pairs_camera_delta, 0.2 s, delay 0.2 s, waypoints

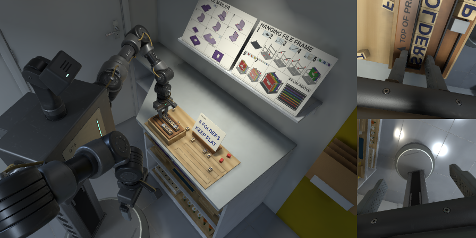R -135 260 829, -3 68 73, -33 69 -65, 110. L -93 -26 1568, -3 68 73, -78 44 -44, 31. Camera 1223, 3 -68 -73

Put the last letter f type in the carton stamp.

R: position x=+0 y=+0 z=+0 rotation rx=+0.0 ry=+0.4 rz=+0.4 | L: position x=+2 y=-10 z=-11 rotation rx=+0.0 ry=-0.1 rz=+0.1
